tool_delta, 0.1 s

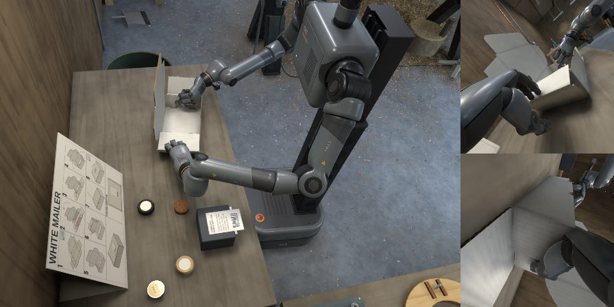R -120 1054 1085, -91 42 -1, 1 -1 -100, 0, tips 15 36 123, 24 49 124, 6 45 64, -14 43 56. L -83 1035 770, -24 84 48, 38 54 -75, 54, tips 17 -11 124, 27 -82 125, 6 -82 124, -16 -83 121. Base. Camera 1105, 8 79 61, 99 -10 0

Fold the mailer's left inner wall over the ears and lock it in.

R514497509500496499500t505525490i498477487m500500500r500500500 L510475516504502503501t500500500i500499500m500500500r500500500 B500500500
